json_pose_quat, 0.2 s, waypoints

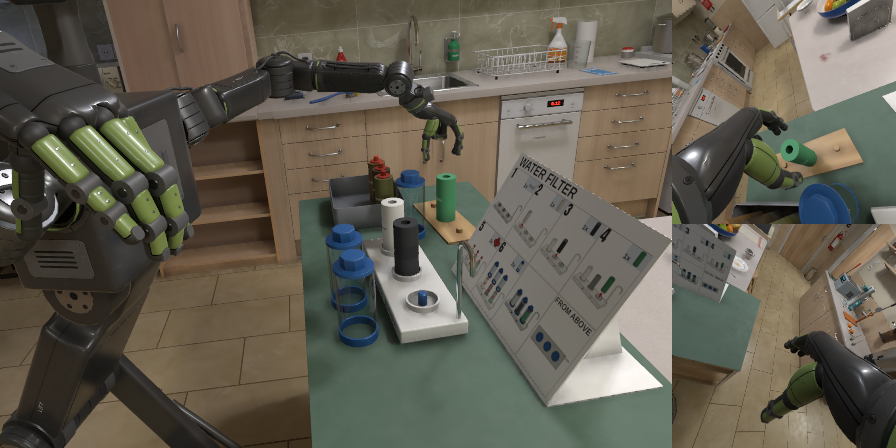R 309 -382 462, 0 0 -100, 100 0 0, 96, tips 15 -12 123, 21 106 124, 4 106 125, -13 107 122, -28 104 102. L 548 572 213, 1 -2 -100, -85 -53 0, 70, tips 15 -4 125, 24 -89 125, 6 -90 126, -10 -40 66, -21 -39 59. Base. Camera 543 -652 595, -21 88 -42, 98 19 -9
{"right": {"position": [0.309, -0.382, 0.462], "rotation": [0.001, -0.707, -0.707, 0.000], "gripper": 0.096, "thumb": [0.015, -0.012, 0.123], "index": [0.021, 0.106, 0.124], "middle": [0.004, 0.106, 0.125], "ring": [-0.013, 0.107, 0.122], "little": [-0.028, 0.104, 0.102]}, "left": {"position": [0.548, 0.572, 0.213], "rotation": [0.003, 0.874, -0.485, 0.010], "gripper": 0.070, "thumb": [0.015, -0.004, 0.125], "index": [0.024, -0.089, 0.125], "middle": [0.006, -0.090, 0.126], "ring": [-0.010, -0.040, 0.066], "little": [-0.021, -0.039, 0.059]}, "base": [0.000, 0.000, 0.000]}

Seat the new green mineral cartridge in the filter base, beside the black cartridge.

{"left": {"position": [0.557, 0.606, 0.209], "rotation": [-0.001, 0.886, -0.463, 0.009], "middle": [0.006, -0.090, 0.125]}, "base": [0.000, 0.000, -0.001]}
